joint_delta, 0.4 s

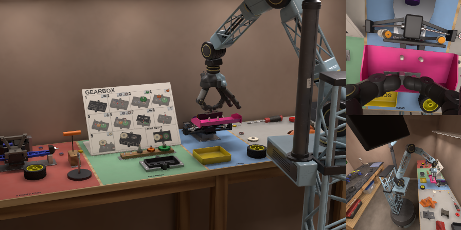R joints -51 24 -20 108 8 47 105, 576 342 1052, 4 -2 -100, 22 -98 3, 3, tips 0 -16 158, 30 109 170, 0 10 160, -30 118 162. Torso joints 521. Base. Camera -1637 955 1720, 94 -18 -29, -19 -98 0

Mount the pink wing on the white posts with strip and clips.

R518526493479506517501497t500503499i500501500m500496498r500500500
